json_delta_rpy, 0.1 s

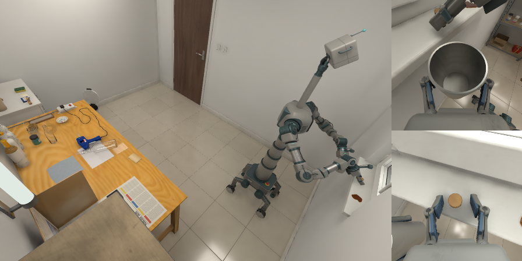R 610 -84 1102, 71 29 -64, 38 -93 0, 59. L 499 2 1061, 49 -72 -49, -82 -57 1, 69. Base. Camera 155 -1536 2193, -45 58 -68, 73 68 9

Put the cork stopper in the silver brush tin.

{"right": {"position": {"x": 0.1, "y": 0.4, "z": 0.1}, "rotation": {"roll": -0.1, "pitch": 0.1, "yaw": 0.5}, "grip": 0.20}, "left": {"grip": 0.62}}
